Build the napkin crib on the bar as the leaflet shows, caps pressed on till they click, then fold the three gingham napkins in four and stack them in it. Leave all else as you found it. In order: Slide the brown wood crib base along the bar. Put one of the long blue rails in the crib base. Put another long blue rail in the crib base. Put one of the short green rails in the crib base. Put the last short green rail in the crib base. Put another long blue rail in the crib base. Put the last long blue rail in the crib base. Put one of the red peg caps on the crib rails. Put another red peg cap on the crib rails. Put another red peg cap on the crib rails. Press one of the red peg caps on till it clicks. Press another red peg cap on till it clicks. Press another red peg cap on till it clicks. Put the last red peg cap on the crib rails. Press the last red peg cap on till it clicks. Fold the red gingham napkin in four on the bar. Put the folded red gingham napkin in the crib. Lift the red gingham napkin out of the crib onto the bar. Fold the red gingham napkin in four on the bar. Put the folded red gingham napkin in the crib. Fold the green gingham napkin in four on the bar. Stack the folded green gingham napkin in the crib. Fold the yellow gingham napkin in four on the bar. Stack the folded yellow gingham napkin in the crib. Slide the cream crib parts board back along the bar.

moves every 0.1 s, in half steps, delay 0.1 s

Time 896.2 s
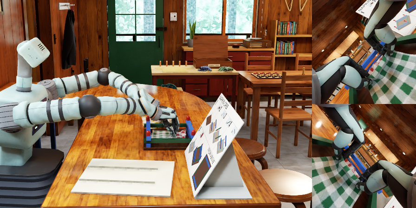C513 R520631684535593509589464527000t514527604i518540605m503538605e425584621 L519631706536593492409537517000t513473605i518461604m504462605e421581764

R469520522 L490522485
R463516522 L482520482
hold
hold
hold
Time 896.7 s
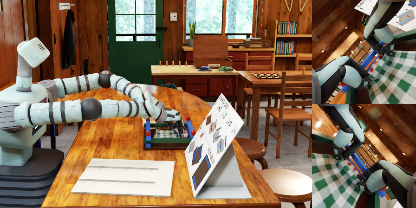C513 R524634684536593509589463528000t514527604i518540605m503538605e425588625 L524634706537592492409538518000t513473605i518461604m504462605e423584761

Ri497482490
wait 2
Rt502526489i498485493m501494496 Lt503473488i497516491m501507495
R447510522t500512496i499500499m500507500 Lt501485495i499503498m500496499
Rt499494500i500515501m500518502 Lt500501500i500487501m500488501
Rt499487500i500523500m500523501 L468516480t499507500i500483501m500485501
Rt499483501i500525500m500520500 Lt499510501i500482500m501487500
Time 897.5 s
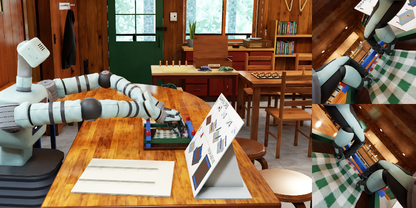C513 R524634684536593508589463528008t513528604i518548605m503549606e425588625 L524634706538592493409538518003t514471604i518455605m503455605e423584761

Rt500490501i500512500m500511499 Lt499507501i500490500m500489500
Lt500503500m500494500
hold
Rt500501500i500499500 Li500501500
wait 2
R446512525 L469516478497504506500
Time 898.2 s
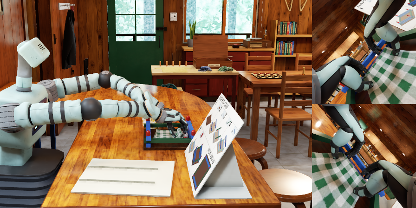C513 R524633684536593508589463528036t513515605i518564606m503564605e425588625 L524634706537592492409538518024t513479604i518442605m503442605e423584761

R444512525
R445510523
hold
R446512525 L469516478
L471516478
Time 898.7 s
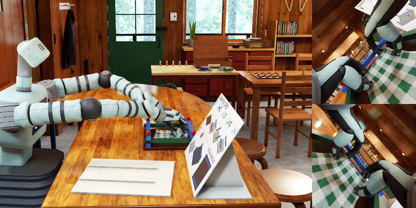C513 R523633684536593509589463528036t513515605i518564606m503564605e425587624 L524634706537592492409538517024t513479604i518443605m503442605e423584761

R449512524
hold
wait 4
R451514524
hold
hold
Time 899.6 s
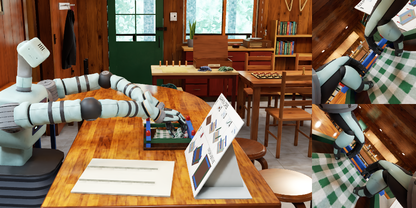C513 R523634684536593509589463527036t513515605i518564606m503564605e425587623 L524634706537592492409538517024t513479604i518443605m503442605e423584761

R451512524
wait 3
R451512524 L467516478
R449512524 L465516475
R449512524
L467514476
hold
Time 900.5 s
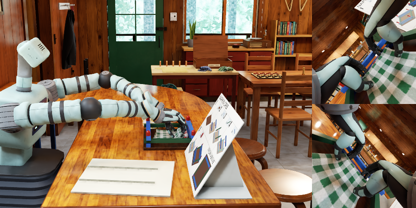C513 R522634684536593509589463527036t513515605i518564606m503564605e425587623 L524634706537592492409538517024t513479604i518443605m503442605e423584761

hold
R450498526 L468498480
R448480526509498507500 L466476482
R441466521507496507500 L457456489499506508500
R435458520e498498518 L450446494501506510500
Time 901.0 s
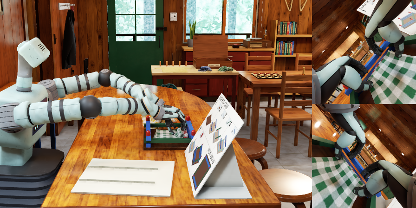C513 R522629684536593509589463527036t513515605i518564606m503564605e425585622 L523628706537593492409538517024t513479604i518443605m503442605e423582761

R428456515507494509500e499494508 L444444499502506512500
R425462507507492511500e499496496 L440450509502506514500
R424466498505492511500 L440466525502506514500
R426470493503492508500 L444484541504508515500
R427476487501490510500 L447494552504508513500e499512510
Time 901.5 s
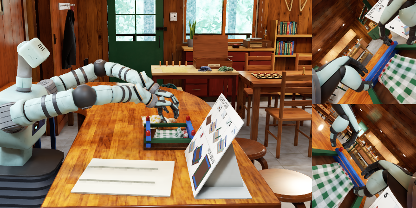C513 R512614680534593510588464530036t513515605i518564606m503564605e422572613 L515613715529596493406529519024t513479604i518443605m503442605e416570769

R428482479499486510500 L449498556505508511500
R431484471499486510500 L449498556504508513500
R434482467499486510500 L450496558504508513500
R436482468499486508500 L452496558505508511500
R435482470497486508500 L452498558505508511500
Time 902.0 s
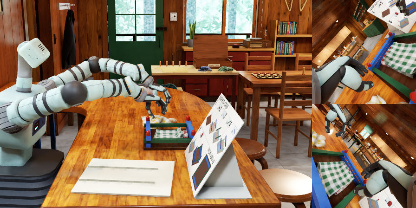C513 R498607672527595513587470540036t513515605i518564606m503564605e416566597 L505610734519598494405520524024t513479604i518443605m503442605e405568783

R435486470497484506500e495508477 L454500561505510511500
R436488468499482504500e494514471 L458504563503510510500
R438486468500482502500 L462510564503510510500
R438488468500482500500 L464518564505512509500
R438488468500482500500 L464518564503512506500
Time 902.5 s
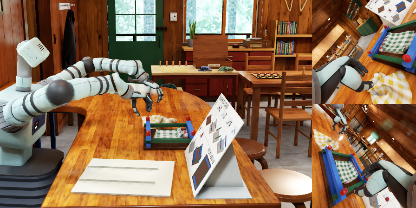C513 R482602664523596516580472553036t513515605i518564606m503564605e407562582 L495611753511599495406512532024t513479604i518443605m503442605e395571793

R438490468500482500500 L463518566503512506500
R437488470502480500500 L465518568503512508500
R435488472502480498500 L465520566503512508500
R435488476504478497500 L470528563503512506500
R436488478504478497500 L474536559503514504500
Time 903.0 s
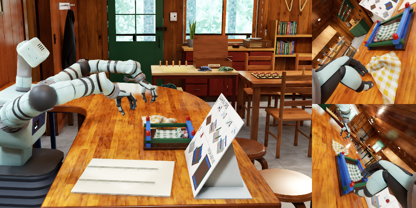C513 R466598656522595522568469566036t513515605i518564606m503564605e396564568 L487617772504600497410505543024t513479604i518443605m503442605e386575800

R444490481504482497500 L480540546503514504500
R452492484504484499500 L483540536503510504500
R463494487502488498500 L487532525501506504500e556524475
R475496493502492498500 L490522515502506502500
R484498496 L493508507
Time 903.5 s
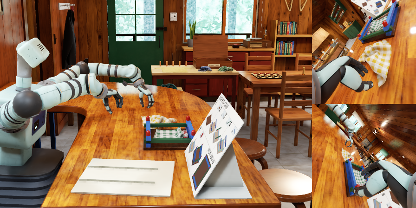C513 R454596651521594528557465574036t513515605i518564606m503564605e386567559 L483627783500600498414501552024t513479604i518443605m503442605e384579802

L494502501
R494502501
hold
hold
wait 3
R496500499 L498500500
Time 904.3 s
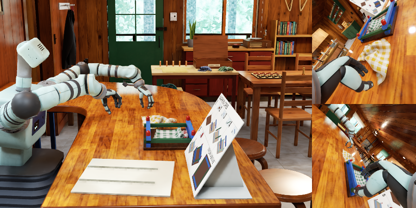C513 R453596651521593529556464575036t513515605i518564606m503564605e385568558 L483627784500600499415500553024t513479604i518443605m503442605e384579802

R498500498 L500498502
R498500498
L494500499
hold
hold
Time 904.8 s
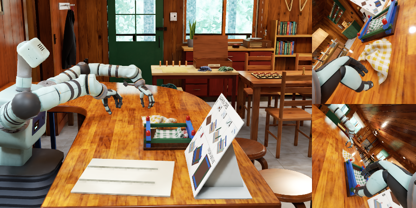C513 R453596651521593529556464575036t513515605i518564606m503564605e385568558 L484627785500600499415500552024t513479604i518443605m503442605e385579802

L492504497500498500500t500502500i500498500m500498500
L493508495500494500500t500503500i500497500m500497500
L493512495500492500500
L492514497500490498500
L490516497502490498500
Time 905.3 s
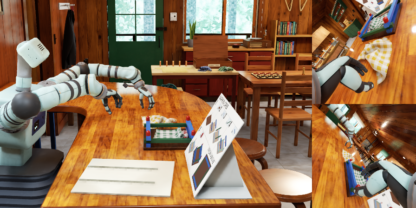C513 R453596651521593529556464575036t513515605i518564606m503564605e385568558 L483629784500600499413500548029t513482604i518440605m503439605e384579802

L490516497502490500500
L491516495500490500500
L491516493500488500500
L493520493500488500500
L493522495500490500500
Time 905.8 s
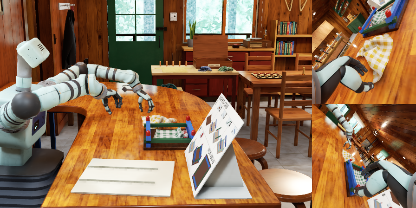C513 R453596651521593529556464575036t513515605i518564606m503564605e385568558 L482634783500600499408500539030t513482604i518440605m503439605e383579803

L493526495500492500500
L493528495500492500500
L492526497
L492520497502496498500
L494514497
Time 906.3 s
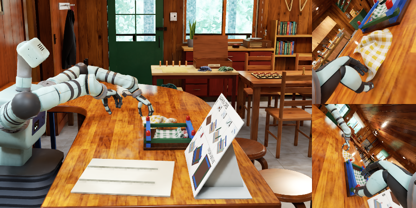C513 R453596651521593529556464575036t513515605i518564606m503564605e385568558 L482641782500600499406500533030t513482604i518440605m503439605e383581804

L494510497500498500500
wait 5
L494500497
hold
L494500497
hold
hold
Lt500497500i500502500m500503500
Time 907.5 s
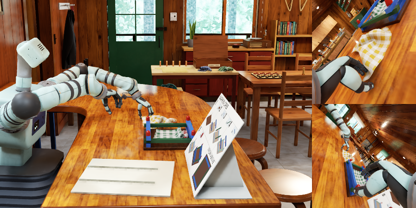C513 R453596651521593529556464575036t513515605i518564606m503564605e385568558 L482643782500600499405500532030t513482604i518440605m503439605e383581804

L496500499t500494500i500505500m500505500
Lm500505500
Lt500495500i500505500m500505500
Lt500496500i500505500m500505500
Lt500496500i500505500m500505500
Lt500496500i500505500m500505500
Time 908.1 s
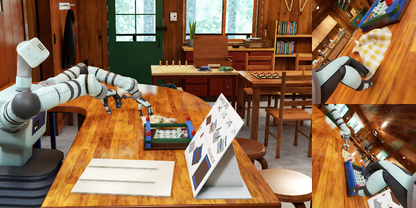C513 R453596651521593529556464575036t513515605i518564606m503564605e385568558 L482643782500600499405500532017t513475604i518446605m503446605e383581804

Lt500496500i500505500m500505500
Lt500496500i500505500m500505500
Lt500496500i500505500m500506500
Lt500496500i500506500m500506500
Lt500495500i500506500m500506500
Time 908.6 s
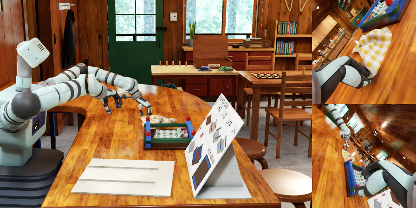C513 R453596651521593529556464575036t513515605i518564606m503564605e385568558 L482643782500600499405500532004t513470605i518453606m503454606e383581804

Lt500495500i500506499m500506500
Lt500494500i500506498m500506499
Lt500495499i499504499m500503499
Lt501485495i498511496m501506497
Lt502475489i497518492m501509495
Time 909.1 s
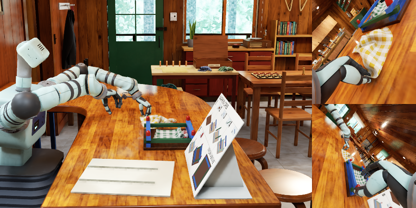C513 R453596651521593529556464575036t513515605i518564606m503564605e385568558 L482642782500600499405500532000t513468606i519457606m503460606e383581804

Lt504468483i497522488m502511493
hold
Li497521489
Lt504471485m501505497
hold
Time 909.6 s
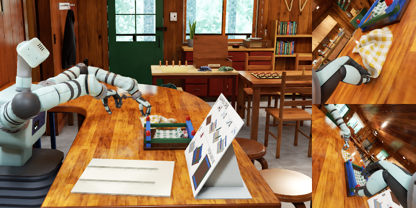C513 R453596651521593529556464575036t513515605i518564606m503564605e385568558 L482643782500600499405500532000t512464604i518459605m504467602e383581804

hold
L494496499
L494484499
L494468499
L492452497500500498500
L491440495500504498500e543494477
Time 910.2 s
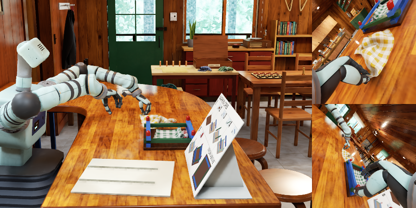C513 R453596651521593529556464575036t513515605i518564606m503564605e385568558 L482638782500600499405500532000t512463604i518459605m504467602e382580804

L485436492499510496500
L479434489497516492500
L475438489495518491500
L475440487495518491500
L475440487495518489500
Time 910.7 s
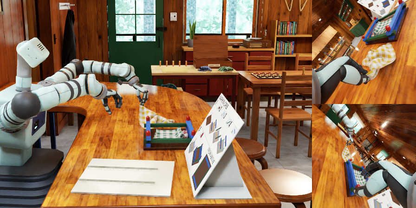C513 R453596651521593529556464575036t513515605i518564606m503564605e385568558 L478620779506600496410507543000t512463604i518459605m504467602e376576805

L475438487495518489500
L475438487495520491500
L476440485495520491500
L474442479493518491500
L475444473493516493500
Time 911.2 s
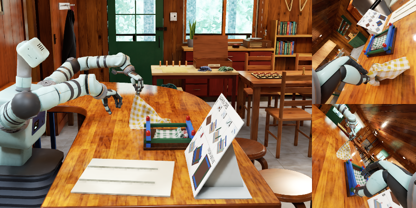C513 R453596651521593529556464575036t513515605i518564606m503564605e385568558 L473603775514598490420517558000t512463604i518459605m504467602e371574806

L476446469493516493500
L476446467493518493500
L476448467491518493500
L476448467491516493500
L476446467493516493500
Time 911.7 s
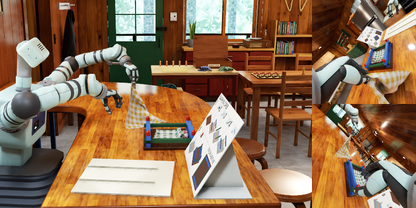C513 R453596651521593529556464575036t513515605i518564606m503564605e385568558 L467588766519596481432527568000t512463604i518459605m504467602e369572806

L476446467493516493500e561492479
Re536506521 L476448467491516493500e561490479
L476448465491518493500
L476450463493518495500e569500478
L479452459493516495500e581512478
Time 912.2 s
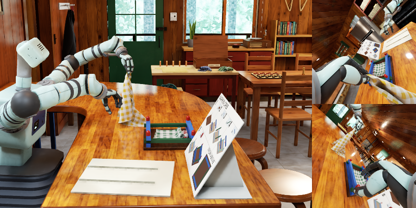C513 R453596651521593529556464575036t513515605i518564606m503564605e385567558 L462574757521593471445536576000t512463604i518459605m504466602e370570805

L484458454492516497500e590518475
L486462452492518497500e592518471
L486462450490518497500e593516467
L484464448490518497500e593516463
L484464448493518495500e596514458
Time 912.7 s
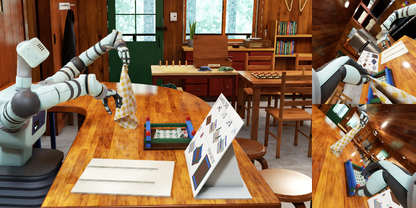C513 R454596651521593529556464575036t513515605i518564606m503564605e385567558 L459562743518591462459542581000t512463604i518459605m504466602e379572803

L486462448493518495500e595512453
L486462448492518497500e595510448
L486464448492518497500e590508445
L487466446492516497500e584506442
L487466444492516497500e587504434
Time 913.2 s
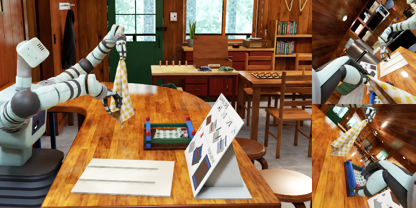C513 R453596651521593529556464575036t513515605i518564606m503564605e385567558 L456552728513588454475548584000t512463604i518459605m504466602e392573796

L487476442494516497500e587512430
L490484438494516497500e584518428
L494490437496514499500e585522420
L494494435496514499500e583524414
L494494435496514499500e576522411
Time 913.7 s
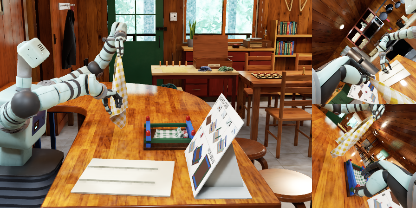C513 R454596651521593529556464575036t513515605i518564606m503564605e385567558 L455547711507586450487551585000t512462604i518459605m504466602e406575785

L494494437496514499500e564514411
L493494443496512499500
L494496453496510498500
L494496469496506498500
L492496481498504500500
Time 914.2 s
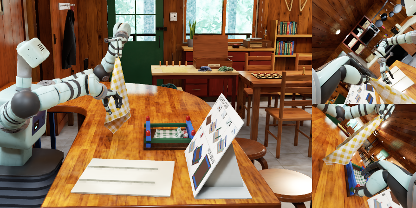C513 R453596650521593529556464575036t513515605i518564606m503564605e385567558 L455546696502585448498553585000t512462604i518459605m504466603e417577771

L493498491
hold
hold
hold
hold
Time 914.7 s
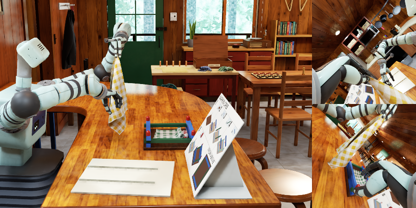C513 R453596650521593529556464575036t513515605i518564606m503564605e385567558 L454546694501585447498553585000t512462604i518459605m504466603e418576769

hold
hold
L496498503
hold
L494500503
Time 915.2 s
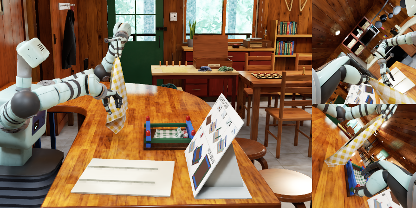C513 R453596650521593529556464575036t513515605i518564606m503564605e385567558 L454546694501585447498553585000t512462604i518459605m504466603e418576769

hold
hold
hold
hold
hold
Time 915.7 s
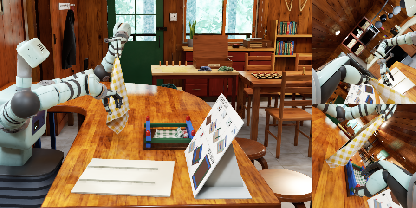C513 R453596650521593529556464575036t513515605i518564606m503564605e385567558 L454546694501585447498553585000t512462604i518459605m504466603e418577770

hold
hold
hold
hold
hold
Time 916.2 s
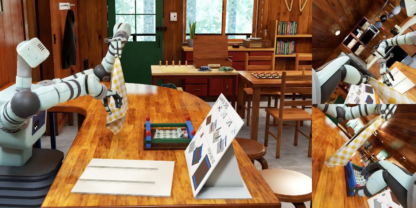C513 R453596650521593529556464575036t513515605i518564606m503564605e385567558 L454546694501585447498553585000t512462604i518459605m504466603e418577770

hold
hold
hold
hold
hold
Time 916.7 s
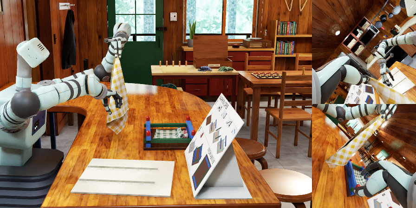C513 R453596650521593529556464575036t513515605i518564606m503564605e385567558 L454546694501585447498553585000t512462604i518459605m504466603e418577770

hold
hold
hold
hold
hold
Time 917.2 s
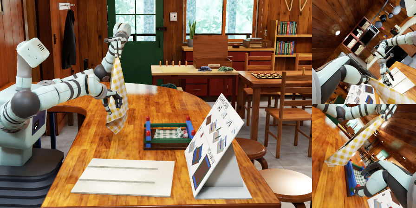C513 R453596650521593529556464575036t513515605i518564606m503564605e385567558 L454546694501585447498553585000t512462604i518459605m504466603e418577770

hold
hold
hold
hold
hold
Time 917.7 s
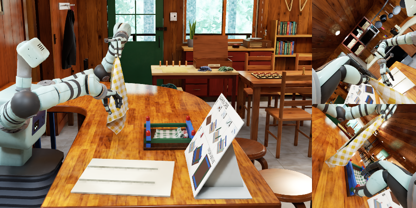C513 R453596650521593529556464575036t513515605i518564606m503564605e385567558 L454546694501585447498553585000t512462604i518459605m504466603e418577770

hold
hold
hold
hold
hold
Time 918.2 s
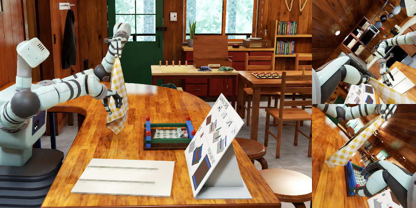C513 R453596650521593529556464575036t513515605i518564606m503564605e385567558 L454546694501585447498553585000t512462604i518459605m504466603e418577770

hold
hold
hold
hold
hold
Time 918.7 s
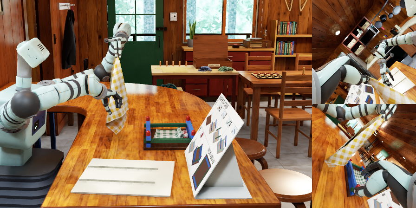C513 R453596650521593529556464575036t513515605i518564606m503564605e385567558 L454546694501585447498553585000t512462604i518459605m504466603e418577770

hold
hold
hold
hold
R493498505501496496500t500503500i500497500m500497500
R491498505499492494500t500505499i500496499m500499499
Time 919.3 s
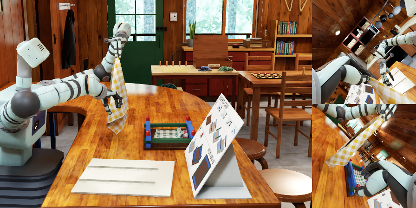C513 R453596651521593529556464575036t513515605i518564606m503564605e385567558 L454546694501585447498553585000t512462604i518459605m504466603e418577770

R487498506499488490500t501513497i500492498m500496499
R485498508500486486500t500501500i500499500m500498500
R485498508500484486500
R487498506500484486500
R487496508500484486500
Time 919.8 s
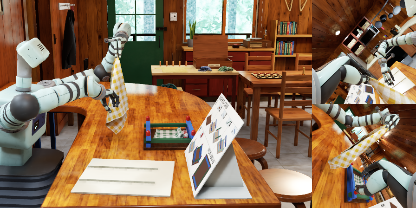C513 R452595652527591532541459581028t513520604i518560605m503560605e384569557 L454546694501585447498553585000t512462604i518459605m504466603e418577770

R487496508500484486500
R487498508500484486500
R487498508500484484500t500499500
R487498508500484484500
R487496506500484486500
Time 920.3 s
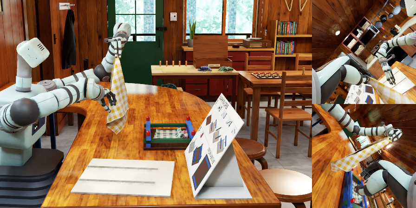C513 R450594654534586537522455586029t513518605i518560605m503560605e385573556 L454546694501585447498553585000t512462604i518459605m504466603e418577770

R487496506500484486500
R487498508500484486500
R487498508500484486500
R487498506500484486500
R487498506500484486500
